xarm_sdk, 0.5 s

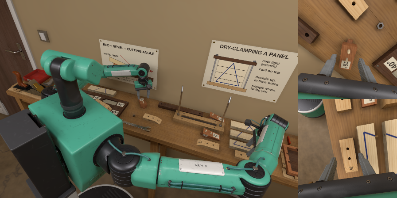R 660 -524 78, -8 20 -98, 93 37 0, 54. L 596 167 79, 1 0 -100, -82 58 -1, 54. Base. Camera -155 -550 885, 59 52 -62, 68 -74 2
right.set_servo_cartesian([660.2, -524.3, 77.7, 179.8, -12.4, 111.9])
right.set_gripper_position(416)
left.set_servo_cartesian([596.0, 167.4, 79.3, -179.5, 0.0, -125.3])
left.set_gripper_position(420)
base.move(0.0, 0.0, 0.0)

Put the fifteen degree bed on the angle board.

right.set_servo_cartesian([660.5, -523.5, 78.1, 179.8, -12.3, 111.9])
left.set_servo_cartesian([595.1, 169.8, 59.5, -179.0, -0.4, -125.3])
